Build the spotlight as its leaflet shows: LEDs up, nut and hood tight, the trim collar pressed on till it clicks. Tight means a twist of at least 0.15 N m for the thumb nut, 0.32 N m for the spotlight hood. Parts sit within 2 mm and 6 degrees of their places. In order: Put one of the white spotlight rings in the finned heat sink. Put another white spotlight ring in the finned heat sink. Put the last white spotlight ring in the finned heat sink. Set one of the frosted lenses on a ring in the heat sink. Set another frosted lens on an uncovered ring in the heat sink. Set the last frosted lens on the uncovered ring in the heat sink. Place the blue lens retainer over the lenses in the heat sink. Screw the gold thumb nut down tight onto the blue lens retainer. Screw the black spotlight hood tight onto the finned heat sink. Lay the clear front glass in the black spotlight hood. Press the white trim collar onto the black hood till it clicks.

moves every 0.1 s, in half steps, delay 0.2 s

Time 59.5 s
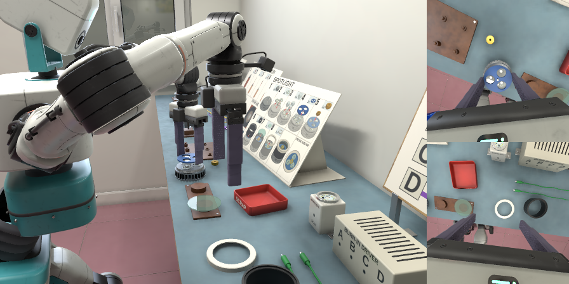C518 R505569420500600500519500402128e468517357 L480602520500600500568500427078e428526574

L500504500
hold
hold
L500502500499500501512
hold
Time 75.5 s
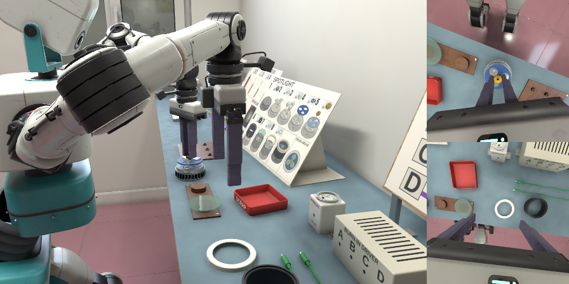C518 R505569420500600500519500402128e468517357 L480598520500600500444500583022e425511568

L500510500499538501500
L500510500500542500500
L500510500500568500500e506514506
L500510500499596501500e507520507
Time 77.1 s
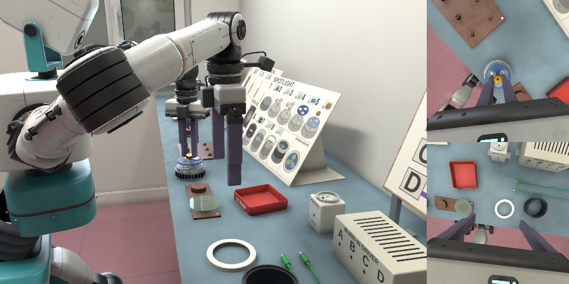C518 R505569420500600500519500402128e468517357 L480598520500600500585500447022e427525574

L500512500499612501500
L500512500501606501500
L500510500501580501500e504508499
L500510500500552500500
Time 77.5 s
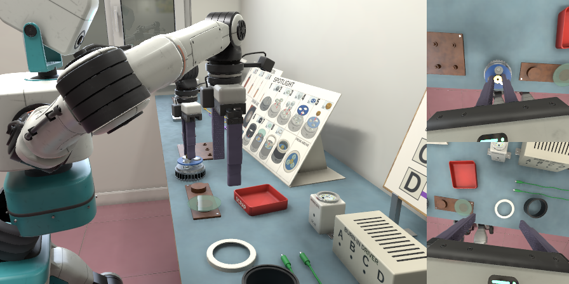C518 R505569420500600500519500402128e468517357 L480598520500600500517500401022e428530575

L500510500500540500500
L500510500500538500500
L500510500500536500500
L500510500501534501500
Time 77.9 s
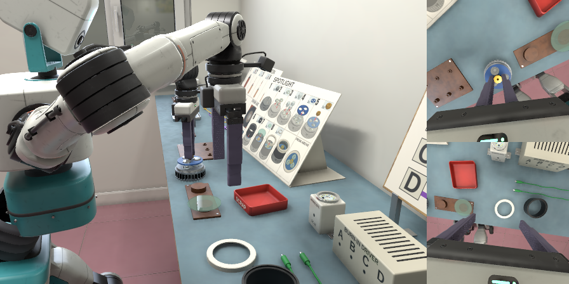C518 R505569420500600500519500402128e468517357 L480598520501600500473500404022e428530575

L500506500501522501500
L500502500500508500512
L500500500
hold
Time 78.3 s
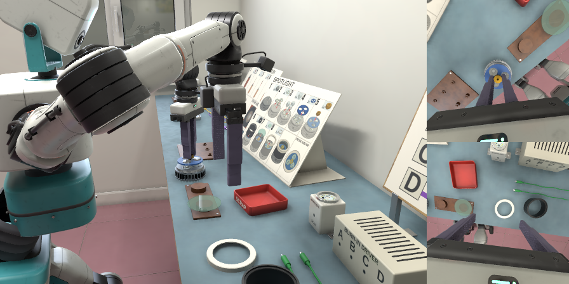C518 R505569420500600500519500402128e468517357 L480598520500600500457500410022e428531575

hold
hold
hold
L500500500500452500500
L500500500500406500500e499484496
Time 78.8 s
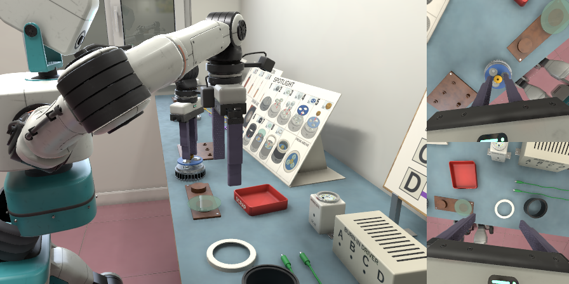C518 R505569420500600500519500402128e468517357 L480598520500600500457500410034e428531575

L500500500500392500500
L500500500500390500500
L500500500499390501500
L500500500500390500500e496480496
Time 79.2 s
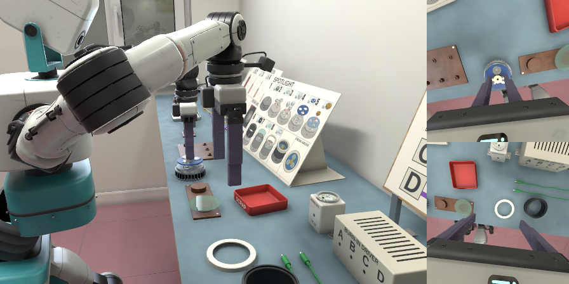C518 R505569420500600500519500402128e468517357 L480598520500600500543500410034e428528574

L500500500500390500500
L499500499500390500500
L500500500500390500500
L500500500500390500500e496482496
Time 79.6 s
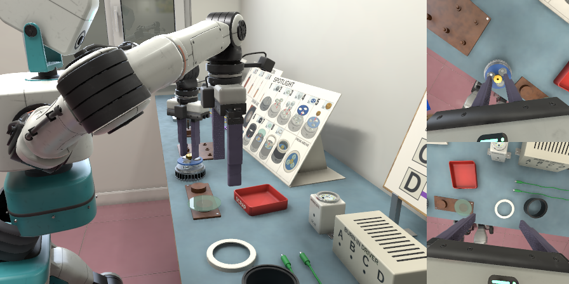C518 R505569420500600500519500402128e468517357 L480598520500600500593500462034e427525573

L500500500500390500500
L500500500499392499500e494478494
L500500500500392500500
L500500500500390500500
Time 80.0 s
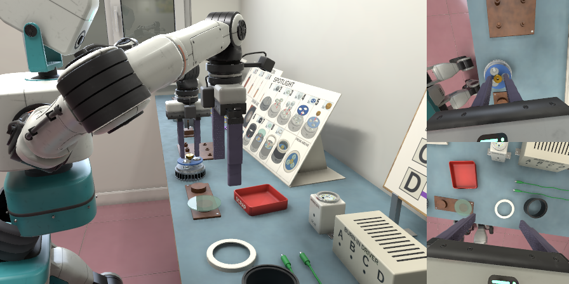C518 R505569420500600500519500402128e468517357 L480598520500600500590500544034e426520572

L500500500501390499500
L500500500501390499500e495474489
L500500500500390500500
L500500500500390500500
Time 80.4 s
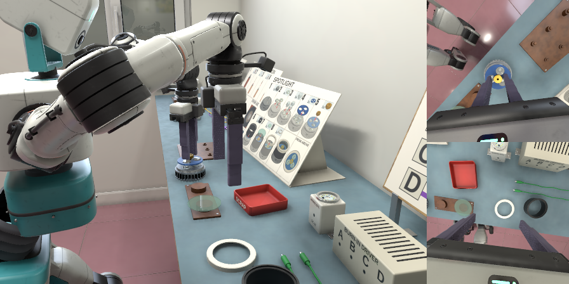C518 R505569421500600500519500402128e468517357 L480598520500600500527500596034e426516570

L500500500500390500500e495474486
L500500500500390500500
L500500500500390500500
L500500500500390500500e495470480
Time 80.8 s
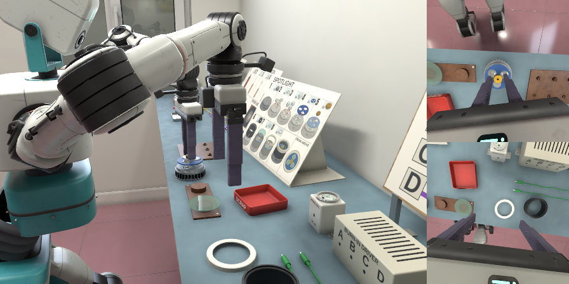C518 R505569420500600500519500402128e468517357 L480598520500600500445500584034e425510567

L500500500500390500500
L500500500500392500500
L500500500500392500500
L500500500500398500479
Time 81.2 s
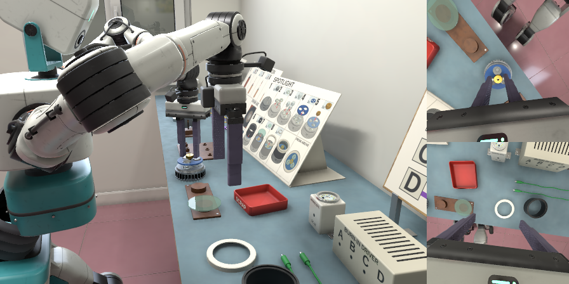C518 R505569420500600500519500402128e468516357 L480598520500600500401500515034e424504563

L500498500500436500500
hold
hold
hold
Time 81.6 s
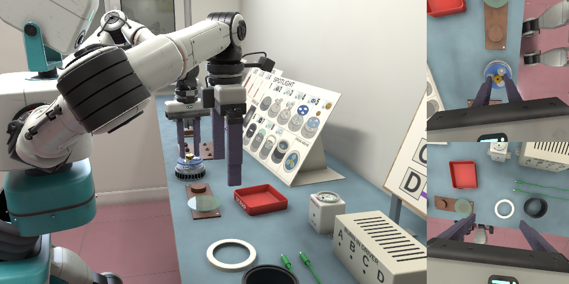C518 R505569420500600500519500402128e468517357 L480598520500600500406500466033e423500560

hold
hold
hold
L500504500500546500500
L500506500500594500500
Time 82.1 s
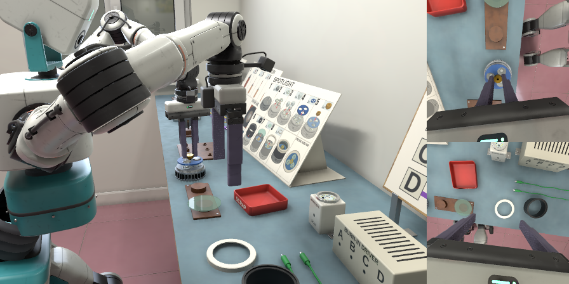C518 R505569420500600500519500402128e468517357 L480598520500600500406500466022e423500560

L500510500500610500500e508528520
L500512500500610500500
L500512500500612500500
L500512500500612500500
